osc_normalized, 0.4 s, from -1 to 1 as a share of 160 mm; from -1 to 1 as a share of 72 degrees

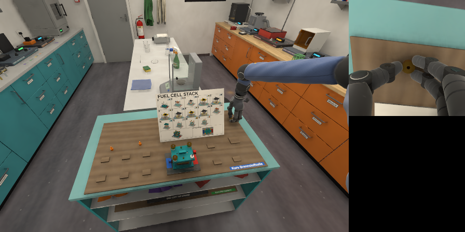R 887 -472 31, 0 -1 -100, -99 -15 0, 16, tips 0 -20 177, 15 19 178, -15 18 178. Base. Head -4 42. Camera 142 -13 755, 74 -4 -67, -6 -100 0

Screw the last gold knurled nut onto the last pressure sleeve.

[-0.016, 0.002, 0.063, 0.000, 0.001, 0.007, 0.99, 0.000, 0.000, 0.000, 0.000, 0.000, 0.000, 0.000, 0.000, 0.000, 0.000, 0.000, 0.000, 0.000, 0.000]
